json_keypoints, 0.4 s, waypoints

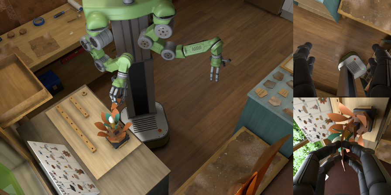R 395 -180 313, 59 -40 -70, -27 72 -64, 0, tips 19 -7 146, 18 6 146, -18 6 146, -18 -8 146. L 236 534 209, 9 18 -98, 77 -64 -5, 126, tips 18 74 147, 18 -74 147, -18 -74 147, -18 74 147. Base. Camera 1330 -107 1540, -60 7 -80, 20 98 -6
{"right": {"points": [324.5, -131.1, 396.6, 398.0, -186.8, 319.2, 392.6, -172.5, 306.3], "thumb": [18.8, -7.2, 145.8], "index": [18.4, 5.5, 146.0], "middle": [-18.4, 5.6, 146.1], "ring": [-18.4, -7.8, 145.8]}, "left": {"points": [225.5, 512.3, 326.8, 291.7, 487.8, 205.4, 179.6, 581.2, 213.3], "thumb": [18.4, 74.0, 146.6], "index": [18.4, -74.1, 146.5], "middle": [-18.4, -74.1, 146.5], "ring": [-18.4, 74.1, 146.5]}, "base": [0.0, 0.0, 0.000]}

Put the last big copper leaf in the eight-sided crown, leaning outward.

{"right": {"points": [328.2, -134.4, 363.7, 420.6, -162.3, 291.8, 412.9, -148.7, 279.4], "thumb": [18.7, 16.6, 130.9], "index": [17.4, -27.5, 123.0], "middle": [-19.4, -21.4, 130.1], "ring": [-19.4, 17.2, 131.8]}, "left": {"points": [225.9, 512.3, 326.5, 292.4, 487.9, 205.2, 180.4, 581.3, 213.0]}, "base": [-0.4, -0.2, 0.000]}
